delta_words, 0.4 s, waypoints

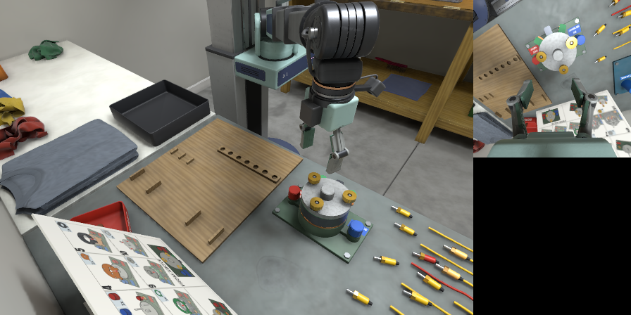R 137 365 395, 0 100 0, 43 0 -90, 70. Camera 581, -4 68 74, 100 6 0

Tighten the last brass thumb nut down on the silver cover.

R up 5 away 3 tipaway 0
